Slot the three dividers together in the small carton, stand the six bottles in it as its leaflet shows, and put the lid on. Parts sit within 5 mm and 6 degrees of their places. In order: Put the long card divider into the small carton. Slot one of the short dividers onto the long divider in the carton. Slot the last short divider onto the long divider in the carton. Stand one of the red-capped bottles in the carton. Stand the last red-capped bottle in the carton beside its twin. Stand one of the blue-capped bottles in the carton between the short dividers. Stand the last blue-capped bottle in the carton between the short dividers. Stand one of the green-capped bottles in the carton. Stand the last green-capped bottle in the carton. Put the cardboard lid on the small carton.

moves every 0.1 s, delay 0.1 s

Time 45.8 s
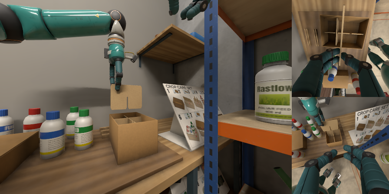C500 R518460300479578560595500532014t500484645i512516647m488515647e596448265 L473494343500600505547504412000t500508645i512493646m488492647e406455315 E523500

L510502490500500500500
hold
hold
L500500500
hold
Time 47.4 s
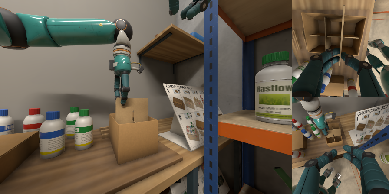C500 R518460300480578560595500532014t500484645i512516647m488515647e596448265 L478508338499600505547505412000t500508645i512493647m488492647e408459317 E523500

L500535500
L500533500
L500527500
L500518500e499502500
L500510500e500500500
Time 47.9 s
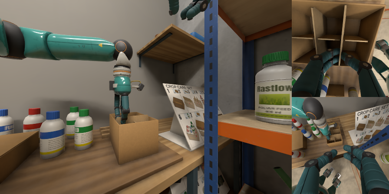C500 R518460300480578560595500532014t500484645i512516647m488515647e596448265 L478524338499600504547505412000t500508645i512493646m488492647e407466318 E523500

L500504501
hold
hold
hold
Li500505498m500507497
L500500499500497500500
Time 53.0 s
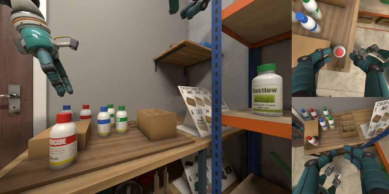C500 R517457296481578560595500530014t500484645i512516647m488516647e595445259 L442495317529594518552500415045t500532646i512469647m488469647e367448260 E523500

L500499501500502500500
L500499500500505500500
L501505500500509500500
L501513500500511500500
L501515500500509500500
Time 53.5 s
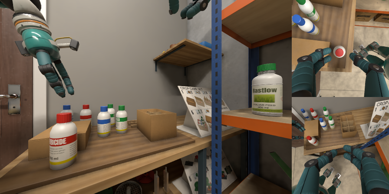C500 R517457296481578560595500530014t500484645i512516647m488516647e595445259 L442497317531594515544500410045t500532646i512469647m488469647e367449260 E523500

L501513500500506500500
L500507500500503500500
hold
L500500500
hold
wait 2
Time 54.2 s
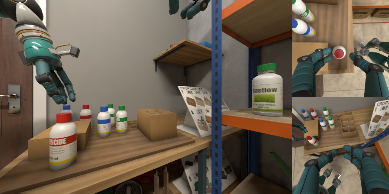C500 R517457296481578560595500530014t500484645i512516647m488516647e595445259 L442501317532594512537500407045t500532646i512469647m488469647e367449261 E523500

L499503500
L498507501
L497513501
L497519501
L498522501
L499521501
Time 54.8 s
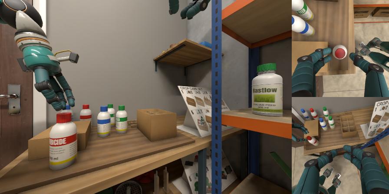C500 R517457296481578560595500530014t500484645i512516647m488516647e595445259 L441507317532594512537500407045t500532646i512469647m488469647e367448260 E523500

L500515500
L500509500
hold
hold
L500500500
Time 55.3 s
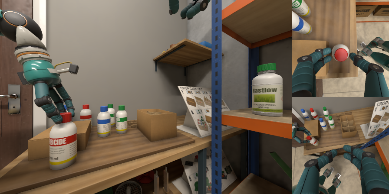C500 R517457296481578560595500530014t500484645i512516647m488516647e595445259 L441514317532594512537499407045t500532646i512469647m488469647e368448261 E523500

hold
Lt500496500i500504500m500505500
Lt500495500i500505500
Lt500495500i500505500m500505500
Lt500495500i500505500m500505500
Lt500495500i500505500m500505500
Lt500495500i500505500m500505500
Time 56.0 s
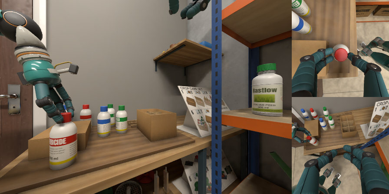C500 R517457296481578560595500530014t500484645i512516647m488516647e595445259 L441514317532594512537500407033t500526646i512475647m488476647e368448261 E523500

Lt500499500i500505500m500505500
Lt500501500i500505500m500505500
Li500501500m500505500
Li500499500m500505500
Lm500506500
Lt500496499i500504499m500502499
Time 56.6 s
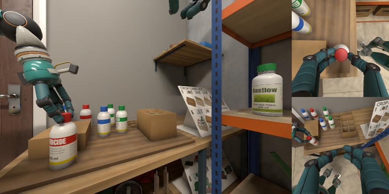C500 R517457296481578560595500530014t500484645i512516647m488516647e595445259 L441514317532594512537500407027t500525646i512479647m488483647e368448261 E523500

Lt500492498i500507498m500504498
Lt500493498i500506499m500503498
L500499500t500493498i500505499m500505498
L500496500t500492498i500506499m500506498
L502490501t500491497i500507498
L507482504
L514477508500499500500t500490497i500509497m500507498
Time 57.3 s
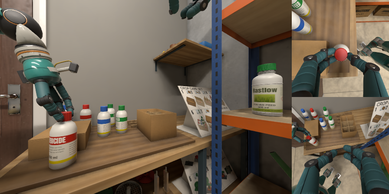C500 R517457296481578560595500530014t500484645i512516647m488516647e595445259 L441512317532594512537500407024t500523645i512480647m488484646e368448261 E523500

L524474514500498500500t500489496i500510496m500508497
L534474520500498500500
L542476524500498500500
L545478526500497500500
L545478527499497500500
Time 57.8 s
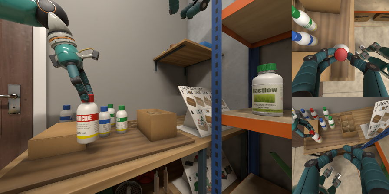C500 R517457296481578560595500530014t500484645i512516647m488516647e595445259 L456499326531594513540500408023t500523645i512481647m488485646e374450280 E523500

L545478527500497500500e538503551
L546479526500497500500e542499545
L545479526500497500500
L545480526500498500500
L545481527501498500500
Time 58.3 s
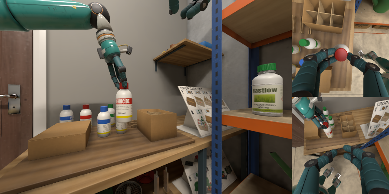C500 R517457296481578560595500530014t500484645i512516647m488516647e595445259 L480488340530594514545499411023t500523645i512481647m488485646e395451306 E523500

L546485527501497500500
L547489528500497500500
L548494528500497500500
L548498528500497500500e553497513
L545499526501497500500e550496508
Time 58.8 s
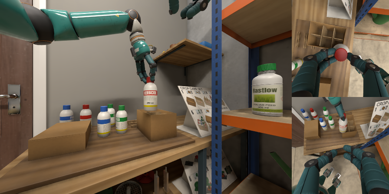C500 R517457296481578560595500530014t500484645i512516647m488516647e595445259 L505481355528595515549499413023t500523645i512481647m488485646e424450320 E523500

L539499524e547497504
L528500517501499499500
L518499511501499499500
L508499506
hold
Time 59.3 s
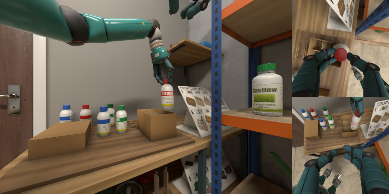C500 R517457296481578560595500530014t500484645i512516647m488516647e595445259 L524481365528595516552499415023t500523645i512481646m488485646e446449321 E523500

hold
hold
L498501500
L497503501
L496506501500500501500
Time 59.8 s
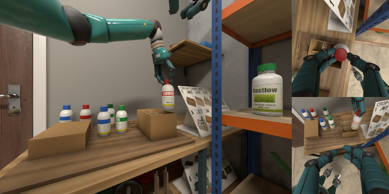C500 R517457296481578560595500530014t500484645i512516647m488516647e595445259 L524481366528595516552499415023t500523645i512481646m488485646e446449322 E523500

L495509501
L496512501
L498514501
L499517500
L499520500
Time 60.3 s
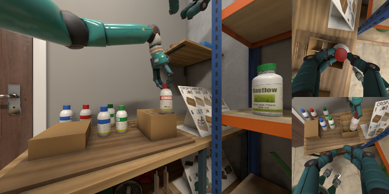C500 R517457296481578560595500530014t500484645i512516647m488516647e595445259 L522487367527595516552500415023t500523645i512481646m488485646e444452322 E523500

L500525500
L500530500
L500534500
L500534500
L500529499
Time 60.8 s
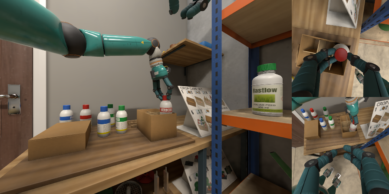C500 R517457296481578560595500530014t500484645i512516647m488516647e595445259 L522502367527595516552500415023t500523645i512481647m488485646e441459324 E523500

L499522499
L499513500
L500506500
L500502500
L500502500
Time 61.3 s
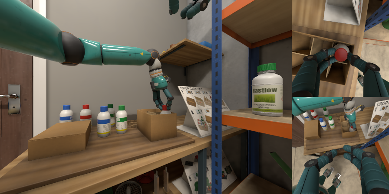C500 R517457296481578560595500530014t500484645i512516647m488516647e595445259 L522512367527595517552500415023t500523645i512481646m488485646e440464325 E523500

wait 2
Lt500494498i500505498m500503499
Lt500499500i500500501m500500501
L500500501t500501500i500498500m500498500
L500499501t500502500i500497500m500497500
L500497500t500504500i500496500m500496500
L500493500t500508500i500491500m500487500
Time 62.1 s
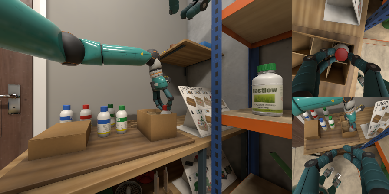C500 R517457296481578560595500530014t500484645i512516647m488516647e595445259 L522512367527595516552500415027t500526645i512479646m488484646e440464325 E523500

L498485500500499500500t500510500i500491500m500487500
L494479501t500506500m500490500
L485478503500497500500t500501500
L475481505501495499500t500498500
L463487508502493499500i500499500e467491494
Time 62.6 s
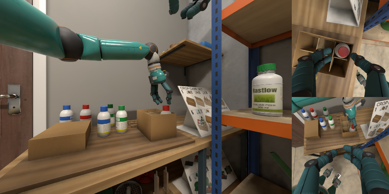C500 R517457296481578560595500530014t500484645i512516647m488516647e595445259 L519504367527595517554500416047t500535645i512470647m488470646e438461324 E523500

L453493510502492499500t500498500e460494492
L449496510502491498500m500499500e456496489
L448497511502491498500
L447497511502490499500
L447497511502490499500
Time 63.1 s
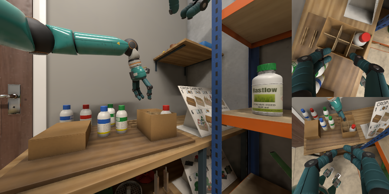C500 R517457296481578560595500530014t500484645i512516647m488516647e595445259 L495500373527593525566501425046t500532646i512469647m488469646e417457320 E523500

L447497511502491498500
L447498511502491498500
L447499511502490499500
L448500511502490499500
L448502511502490498500
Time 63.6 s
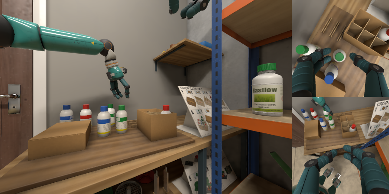C500 R517457296481578560595500530014t500484645i512516647m488516647e595445259 L466499379524591533579502438046t500532646i512469647m488469646e398457310 E523500

L447503511502490498500
L447503511503491499500
L448503511503491499500
L448503511502490498500
L448503511502490498500
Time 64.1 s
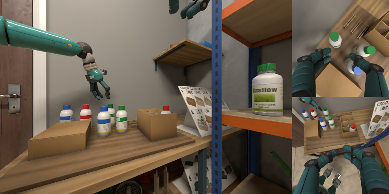C500 R517457296481578560595500530014t500484645i512516647m488516647e595445259 L438500385521589541588501453046t500532646i512469647m488469646e386456300 E523500

L452502510502491499500
L459502509502492499500
L470502506502494499500
L481501504
L491500502500498500500
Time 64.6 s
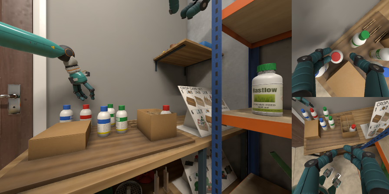C500 R517457296481578560595500530014t500484645i512516647m488516647e595445259 L415501390517587547594500467046t500532646i512469647m488469646e380455293 E523500

L498500501500499500500
hold
hold
L500503499
L499507498
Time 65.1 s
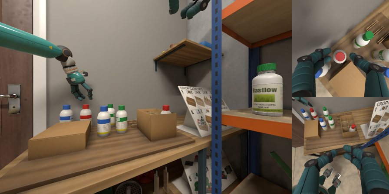C500 R517457296481578560595500530014t500484645i512516647m488516647e595445259 L413501391516587547595500468046t500532646i512469647m488469646e380455293 E523500

L499514498
L499519498
L500522498
L500520499
L500514500
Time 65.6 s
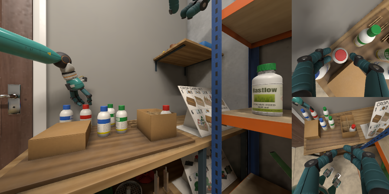C500 R517457296481578560595500530014t500484645i512516647m488516647e595445259 L413510390516587547595500468046t500532646i512469647m488469646e379456292 E523500

L500508500
L500504500
hold
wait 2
Lt500495500i500505500m500504500
hold
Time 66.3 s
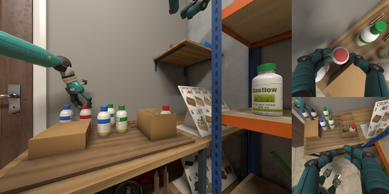C500 R517457296481578560595500530014t500484645i512516647m488516647e595445259 L412513390516587547595500468045t500532646i512469647m488469646e379457292 E523500

Lt500495500i500505500m500504500
Lt500495500i500505500m500504500
Lt500495500i500505500m500504500
Lt500495500i500505500m500504500
Lt500500499i500505500m500504500
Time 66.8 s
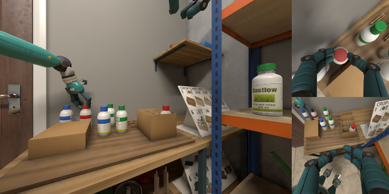C500 R517457296481578560595500530014t500484645i512516647m488516647e595445259 L413513390516587547595500468031t500524646i512477646m488475646e379457292 E523500

Lt500501500i500505500m500504500
Li500499500m500504500
Li500499500m500504500
Lm500504501
Lm500504500
Lt500496499i500503499m500501499
Lt500493498i500505499m500503498
L500498500
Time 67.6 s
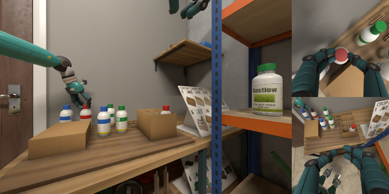C500 R517457296481578560595500530014t500484645i512516647m488516647e595445259 L412513390516587547595500468027t500525646i512480646m488481647e379457292 E523500

L500494500t500493498i500504499m500504499
L500486500t500492498i500505499m500505499
L501475499t500492498i500507498m500507498
L506466498t500491497
L514461496t500490497i500508497m500509497
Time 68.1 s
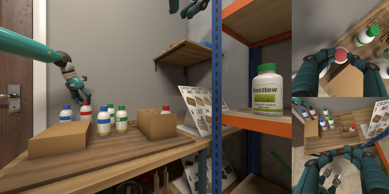C500 R517457296481578560595500530014t500484645i512516647m488516647e595445259 L413508390516587547595500468025t500523645i512481647m488481646e379456292 E523500

L523462493t500489496i500509497e505493504
L532465490t500488496m500510497e507493507
L539468488499500500500m500509497e509495509
L542471487e511496512
L543471487
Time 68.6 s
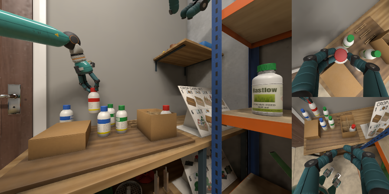C500 R517457296481578560595500530014t500484645i512516647m488516647e595445259 L428488385516587547595500469024t500523645i512481646m488482646e382453294 E523500

L543470487
L544474487499501500500
L545478486
L547484486
L548490486
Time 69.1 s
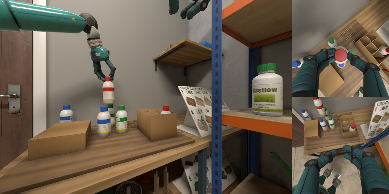C500 R517457296481578560595500530014t500484645i512516647m488516647e595445259 L452474378516587546595500468024t500523645i512481646m488482646e391451302 E523500

L550495485
L551498484e528493517
L551499484499500500500
L550499485
L551500485
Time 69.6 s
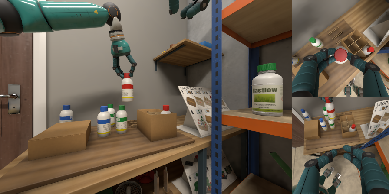C500 R517457296481578560595500530014t500484645i512516647m488516647e595445259 L478472370516587546595500468024t500523645i512481646m488482646e405449312 E523500

L551500484
L547503485
L541507487
L531512490
L521516494
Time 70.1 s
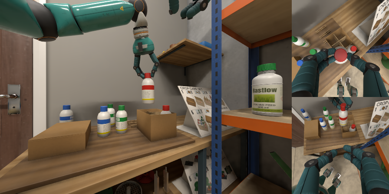C500 R517457296481578560595500530014t500484645i512516647m488516647e595445259 L503475362516587546595500468024t500523645i512481646m488482646e424448319 E523500

L512516497
L505513498
L502508498
hold
hold
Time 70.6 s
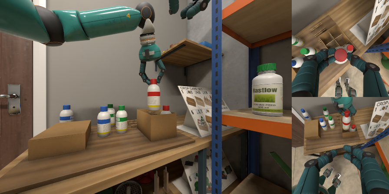C500 R517457296481578560595500530014t500484645i512516647m488516647e595445259 L508482360516587546595499468024t500523645i512481646m488482646e428450321 E523500

hold
L500501499499500500500
L500503499
L500506498499500500500
L500509498499500499500
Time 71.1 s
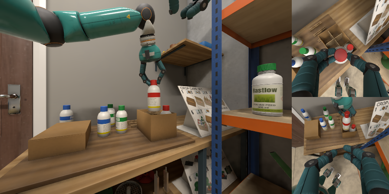C500 R517457296481578560595500530014t500484645i512516647m488516647e595445259 L508483360516588545595499468024t500523645i512481646m488482646e428451321 E523500

L500512498
L500514499e497502500
L500517500
L500520500
L500527499
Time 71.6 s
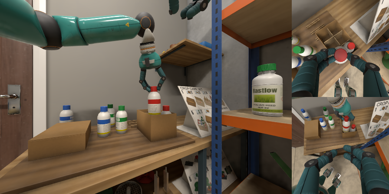C500 R517457296481578560595500530014t500484645i512516647m488516647e595445259 L508491360517588545595498468024t500523645i512481646m488482646e426453321 E523500

L500531500
L500533500
L500532500
L500526500
L500519500
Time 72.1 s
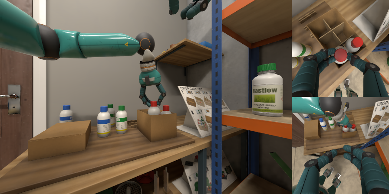C500 R517457296481578560595500530014t500484645i512516647m488516647e595446259 L508508360517588544595498468024t500523645i512481646m488482646e425461322 E523500

L500511500
L500506499
hold
hold
hold
Lt500494499i500505499m500505499
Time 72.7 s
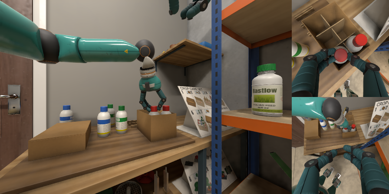C500 R517457296481578560595500530014t500484645i512516647m488516647e595446259 L508512360517588545595498468024t500523645i512481646m488482646e425463323 E523500

Lt500499500i500500501m500500501
L499500501t500501500i500498500m500498500
L499499501t500502500i500497500m500497500
L500497500t500503499i500496499m500496499
L500494500t500508500i500491500m500490500
L499486500t500509499i500491500m500490500
L496480501t500507500
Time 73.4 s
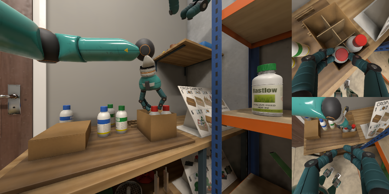C500 R517457296481578560595500530014t500484645i512516647m488516647e595446259 L508511360517588544595498468034t500528645i512476646m488477646e425463323 E523500

L487478501t500501500
L477480502i500498500
L466485503t500498500
L457490504501500501500e462491484
L451495505
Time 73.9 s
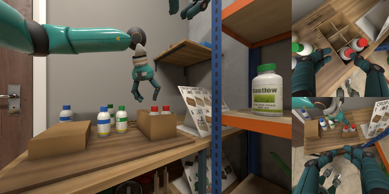C500 R517457296481578560595500530014t500484645i512516647m488516647e595446259 L501501361517588545595498468046t500533645i512469646m488469646e416459320 E523500

L450496505501500500500
L449499505
L449501505501500500500
L449502506
L450504505
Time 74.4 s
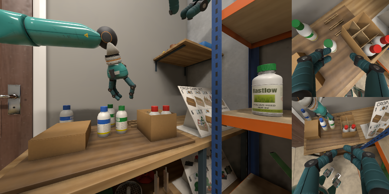C500 R517457296481578560595500530014t500484645i512516647m488516647e595446259 L472499364517587546595499468046t500533645i512469646m488469646e394456307 E523500

L454505505501499501500
L461504504
L472503503
L482502502500500500500
L492501501
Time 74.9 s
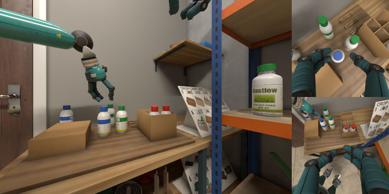C500 R517457296481578560595500530014t500484645i512516647m488516647e595446259 L450501366516587547595500468046t500533645i512469646m488469646e381454294 E523500

L498500500
hold
hold
L501503500
L502507500
L502514499
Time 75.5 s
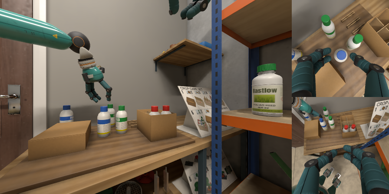C500 R517457296481578560595500530014t500484645i512516647m488516647e595446259 L448502366516587547595500468046t500533645i512469646m488469646e380454292 E523500

L502519499
L502521499
L501520500
L500514500
L500508500
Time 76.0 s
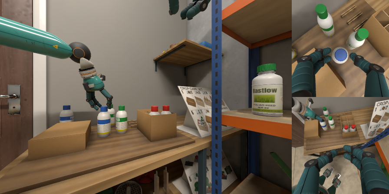C500 R517457296481578560595500530014t500484645i512516647m488516647e595446259 L449512366516587547595500468046t500533645i512469646m488469646e381455293 E523500

L500503500
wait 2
Lt500496500i500504500m500504500
Lt500495500i500505500
Lm500505500
Lt500495500i500505500m500505500
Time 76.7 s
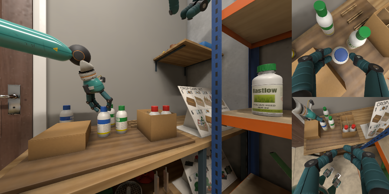C500 R517457296481578560595500530014t500484645i512516647m488516647e595446259 L449514366516587547595500468041t500530645i512472646m488472646e381456293 E523500

Lt500495500i500505500m500504500
Lt500495500i500505500m500504500
Lt500495500i500505500m500504500
Lt500501500i500505500m500504500
Li500505500m500504500
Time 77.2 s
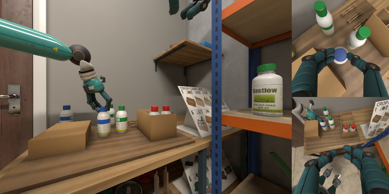C500 R517457296481578560595500530014t500484645i512516647m488516647e595446259 L449513366516587547595500468028t500524645i512478646m488478646e381456293 E523500

Li500499500m500504500
Lm500504500
Lm500504500
Lt500497499i500503499m500501499
Lt500493499i500506499m500503499
hold
L500497500t500494498m500504499
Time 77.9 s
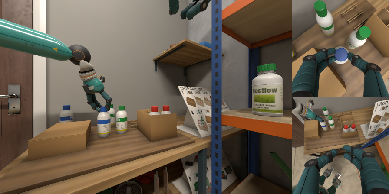C500 R517457296481578560595500530014t500484645i512516647m488516647e595446259 L449513366516587547595500468027t500526645i512480646m488482646e381456293 E523500

L500491500t500494498i500505499m500505499
L500480500t500493498i500507498m500506498
L500469500t500492497i500508497m500507497
L500457499t500490497i500508497m500508497
L500451499t500489497i500509497
